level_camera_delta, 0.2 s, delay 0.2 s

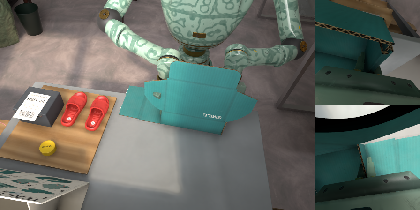R 52 741 588, -4 97 -22, -99 0 17, 2. L 271 725 579, -9 90 -42, 98 2 -17, 16. Base. Camera 1557, 3 77 64, 100 -4 0

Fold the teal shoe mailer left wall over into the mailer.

R499488501500498500534 L499502500499500498484
